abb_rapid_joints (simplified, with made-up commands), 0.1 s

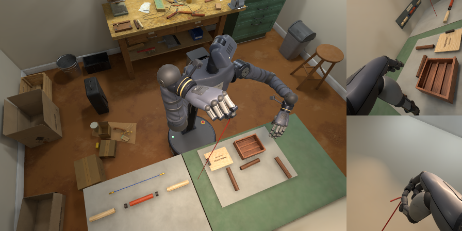R joints 123 28 -10 63 49 -94 -3, 498 -320 1704, 77 28 -57, 54 20 82, 0, tips 17 41 107, 19 51 108, 6 45 63, -10 43 56, -22 42 51. L joints 19 58 -6 119 87 -68 -21, 475 246 1056, 16 -21 -97, -58 77 -26, 96, tips 15 12 123, 21 -106 124, 4 -106 125, -13 -107 122, -28 -104 102. Torso joints 744. Base. Camera 647 -580 2170, -44 23 -87, 47 88 0
T_ROB_R: MoveAbsJ [123.3,27.8,-10.0,62.8,48.9,-93.8,-2.6], v10, fine, tool0;
T_ROB_R: g_MoveTo 0.0;
T_ROB_R: Set_thumb [17.3,41.5,107.4];
T_ROB_R: Set_index [19.5,50.8,107.8];
T_ROB_R: Set_middle [6.4,44.9,62.5];
T_ROB_R: Set_ring [-9.9,43.3,55.7];
T_ROB_R: Set_little [-21.9,41.9,51.0];
T_ROB_L: MoveAbsJ [19.1,58.0,-6.0,118.9,87.4,-68.2,-21.4], v10, fine, tool0;
T_ROB_L: g_MoveTo 96.0;
T_ROB_L: Set_thumb [15.0,12.0,123.1];
T_ROB_L: Set_index [21.1,-105.7,124.2];
T_ROB_L: Set_middle [4.0,-106.2,125.3];
T_ROB_L: Set_ring [-12.6,-106.9,121.5];
T_ROB_L: Set_little [-28.2,-104.4,102.2];
Set_torso [743.8];
Set_base [0.0,0.0,0.0];

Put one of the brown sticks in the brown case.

T_ROB_R: g_MoveTo 0.2;
T_ROB_R: Set_thumb [21.3,62.7,91.2];
T_ROB_R: Set_index [23.3,33.1,93.5];
T_ROB_R: Set_middle [6.4,44.7,63.2];
T_ROB_R: Set_ring [-10.0,43.6,55.4];
T_ROB_R: Set_little [-21.5,41.9,51.0];
